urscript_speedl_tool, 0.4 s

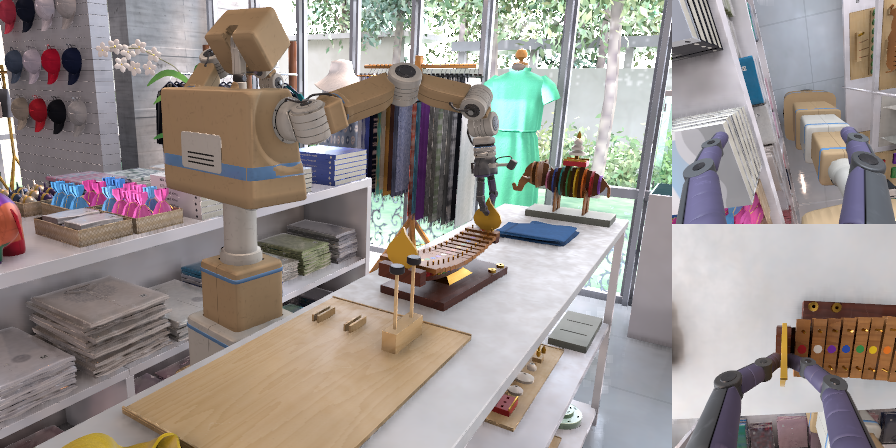R 426 343 1488, 10 99 -9, -64 0 -76, 0, tips 0 -9 145, 0 8 146. L -226 244 1978, 0 100 0, 72 0 -69, 126, tips 0 75 146, 0 -74 147. Base. Camera 498, 0 25 97, 100 -1 0

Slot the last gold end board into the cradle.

speedl(in_tool([-0.001, 0.002, 0.007, 0.00, 0.00, 0.00]), a=5) # right
rq_move(255) # right
set_thumb([0.000, -0.036, 0.015]) # right
set_index([0.000, 0.053, 0.025]) # right
speedl(in_tool([0.000, 0.000, 0.000, 0.00, 0.00, 0.00]), a=5) # left
rq_move(0) # left
set_thumb([0.000, 0.000, 0.000]) # left
set_index([0.000, 0.000, 0.000]) # left
set_base([0.000, 0.000, 0.000])
